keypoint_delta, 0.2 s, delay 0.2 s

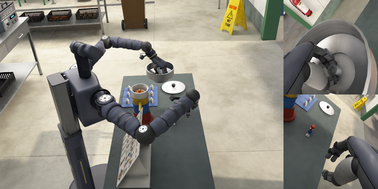R 185 1032 1331, -1 100 4, 10 -4 99, 27, tips 15 26 124, 24 67 125, 6 68 125, -10 40 66, -21 39 59. L 54 1035 1770, 0 100 0, -87 0 49, 17, tips 15 -29 124, 25 -62 125, 6 -60 125, -10 -42 56, -22 -42 51. Base. Camera 1336, -4 55 83, 100 7 0

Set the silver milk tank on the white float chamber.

R500500500500500504499500495t500499500i500500500r500500499l500500499 L427466454515499494484499502t502481494i498511496m499508496r500500500l500500500 B500500500
